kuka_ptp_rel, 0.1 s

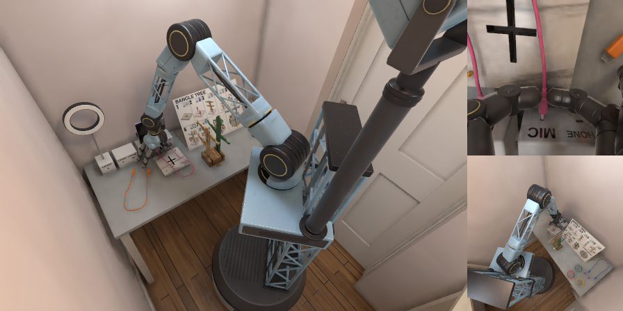R joints 28 54 9 104 -23 20 -50, 675 -249 835, 6 -4 -100, 68 74 1, 5, tips 0 -16 156, 30 99 175, 0 12 159, -30 99 175. Torso joints 618. Camera 182 620 1902, 6 -66 -74, -98 -16 7

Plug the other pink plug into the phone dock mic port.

PTP_REL {A1 0.10, A2 0.03, A3 0.06, A4 -0.14, A5 0.01, A6 0.11, A7 -0.09}
GRIP(0.0)
